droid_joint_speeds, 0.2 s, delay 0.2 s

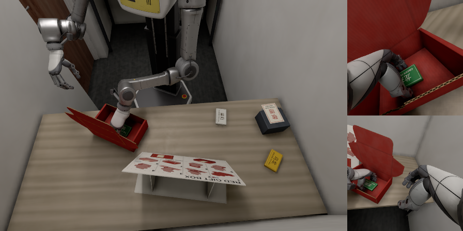R joints 16 30 -23 133 27 -88 51, 543 -162 229, -2 34 -94, 100 5 -1, 49, tips 13 18 134, 25 84 136, 6 83 135, -11 84 131. L joints 19 13 -42 92 -3 -68 51, 607 67 21, 0 -8 -100, -100 2 0, 67, tips 12 -9 134, 25 -92 135, 7 -93 135, -11 -93 131. Torso joints 833. Base. Camera 870 498 899, -44 -19 -88, -39 92 -1

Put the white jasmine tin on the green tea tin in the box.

[0.00, 0.00, 0.00, 0.00, 0.00, 0.00, 0.00, 0.53, 0.000, 0.000, 0.000, 0.000, 0.000, 0.000, 0.000, 0.000, 0.000, 0.000, 0.000, 0.000, 0.17, 0.19, 0.17, 0.76, 0.31, -0.77, -0.12, 0.29, -0.005, 0.007, 0.000, 0.000, -0.008, 0.000, 0.000, -0.008, 0.000, 0.000, -0.008, 0.000, -0.001, 0.000, 0.000, 0.00]
